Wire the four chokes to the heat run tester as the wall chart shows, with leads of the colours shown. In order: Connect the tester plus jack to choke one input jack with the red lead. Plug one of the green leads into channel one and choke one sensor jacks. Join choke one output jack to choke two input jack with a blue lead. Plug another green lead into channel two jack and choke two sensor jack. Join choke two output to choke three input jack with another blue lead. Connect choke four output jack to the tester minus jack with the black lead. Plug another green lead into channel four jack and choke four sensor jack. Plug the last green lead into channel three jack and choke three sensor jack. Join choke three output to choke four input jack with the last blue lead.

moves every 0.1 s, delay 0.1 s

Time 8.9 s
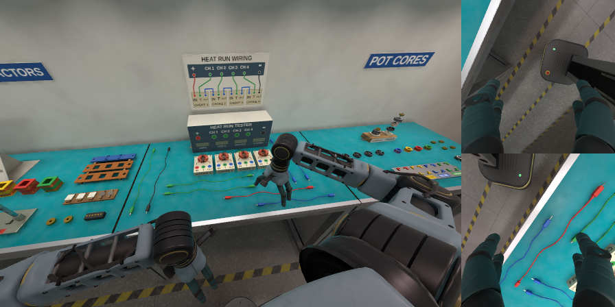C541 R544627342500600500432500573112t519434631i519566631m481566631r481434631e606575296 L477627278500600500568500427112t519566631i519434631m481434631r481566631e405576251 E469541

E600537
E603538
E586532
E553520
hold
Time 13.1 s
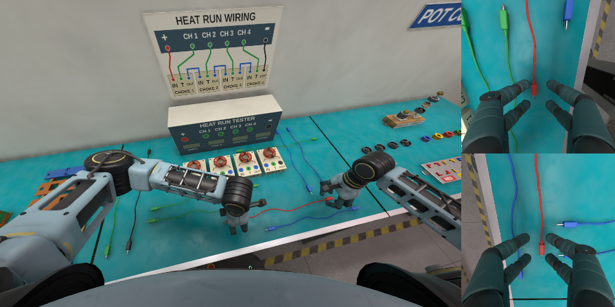C552 R596641306500600500479500598023t519480631i519519631m481519631r481481631e624575235 L505641286500600500522500402024t519520631i519480631m481480631r481520631e430579296 E500553

hold
hold
hold
hold
hold
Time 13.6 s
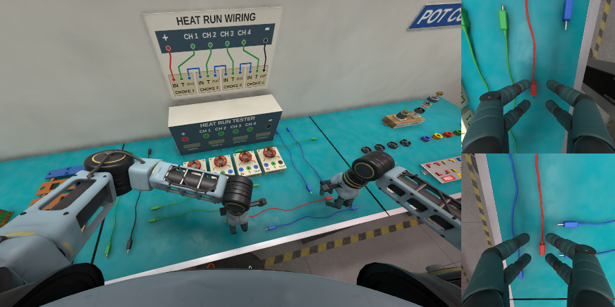C552 R596641306500600500479500598023t519480631i519519631m481519631r481481631e624575236 L505641287500600500522500402024t519520631i519480631m481480631r481520631e430579297 E500553

R501508503 L501509503
R502517507 L502518508
R502524508 L502524509
R501525506 L501525507
R500521503 L501522503
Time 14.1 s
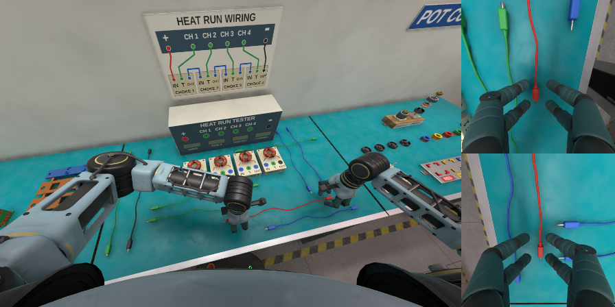C552 R597646309500600500479500598023t519480631i519519631m481519631r481481631e622579238 L506646289500600500522500402024t519520631i519480631m481480631r481520631e431582296 E500553

R499517500t500505500i500496500m500496500r500504500 L500518500t500495500i500505500m500505500r500495500
R499511499 L500512499
Rt500506500i500496500m500496500r500504500 Lt500494500
R500502499t500506500i500496500m500496500r500504500 L499503499t500494500i500505500m500505500r500495500
Rt500506499i500496500m500496500r500504500 Lt500494500i500505500m500505500r500495500
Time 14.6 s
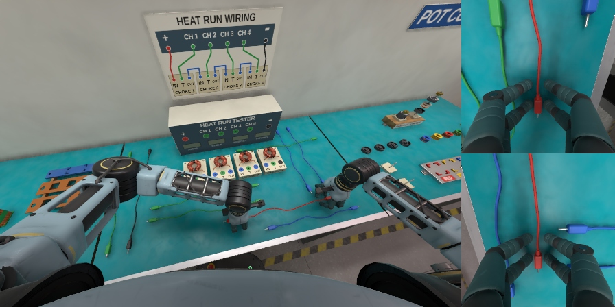C552 R597652309500600500479500598014t519486631i519516631m481516631r481484631e621582238 L506652290500600500522500402014t519514631i519484631m481484631r481516631e432584295 E500553

Rt500506499i500496500m500496500r500504500 Lt500494500
Rt500505500i500496500m500498500r500504500 Lt500494500i500505500m500499500r500501500
Rt500504500i500496500m500501500r500499500 Lt500494500i500505500m500499500r500501500
Rt500504500i500496500 Lt500494500
Rt500505500i500496500 Lt500494500i500505500
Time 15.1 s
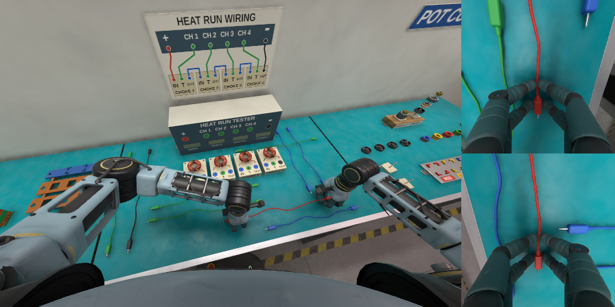C552 R597652309500600500479500598001t519493631i519510631m481514631r481487631e621582238 L506653290500600500522500402001t519507632i519490631m481486631r481514631e431584295 E500553

Rt500505500i500495500 Lt500494499i500506500
Rt500506500i500494500 Li500507499
R499500500i500493499 Lt500489495i500514494m500511496r500489496
Rt500504498i500496498m500498499r500501499 Lt500474483i500535475m500534480r500466480
Rt500516492i500478489m500480492r500519492 Lt500463469i500548452m500547459r500453459
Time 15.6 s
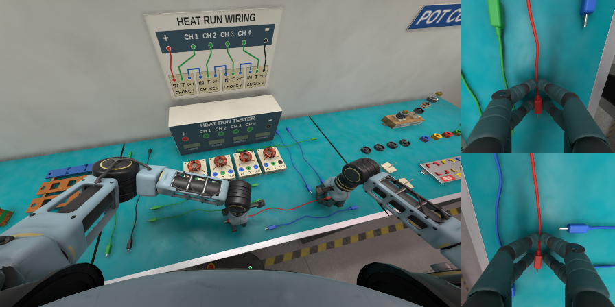C552 R597652310500600500479500598000t518495633i519510633m481515631r481486631e621582239 L507652290500600500521500402000t519505633i519491633m481487631r481513631e431584295 E500553

Rt500530479i500459468m500461474r500539474 Lt500460464i500550443m500548451r500452451
Rt500539465i500449445m500451453r500548453 Lt500463466i500549445
Rt500539465i500449443m500452451r500548452 Lt500464467
Ri500451444
Rt500536467
